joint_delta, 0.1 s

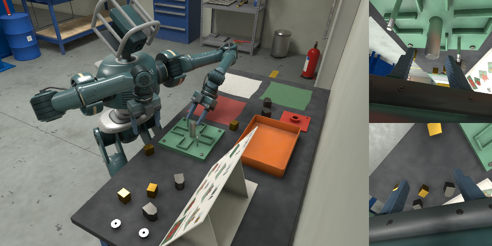R joints 119 35 -89 112 -62 97 -98, 359 -102 202, 0 0 -100, 6 100 0, 80. L joints 117 76 -111 135 -62 56 -34, 323 151 109, 5 -62 -78, 100 8 1, 56. Torso joints 312. Base. Camera 1116 -477 819, -66 48 -58, 59 81 -1

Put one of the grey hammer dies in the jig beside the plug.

R488487488469476494507476 L543552533489513609522500 B500500500
